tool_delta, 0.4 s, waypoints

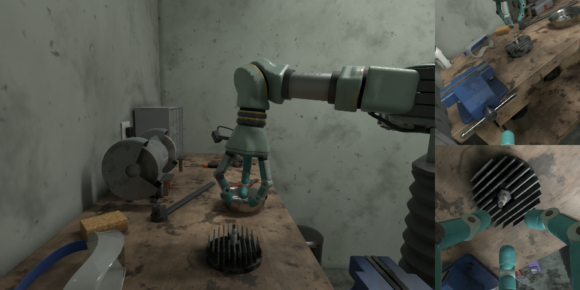R 52 196 510, -10 99 -5, 95 11 30, 40, tips 0 -28 146, 24 14 147, -24 14 146. L 422 135 280, -86 12 49, 48 -12 87, 142, tips 0 82 147, 71 -41 147, -71 -41 147. Camera 1209, 0 17 99, 100 -1 0

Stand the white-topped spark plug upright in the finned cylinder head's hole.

R503514474519497500501t500500500i500500500m500500500 L500499501500500500500
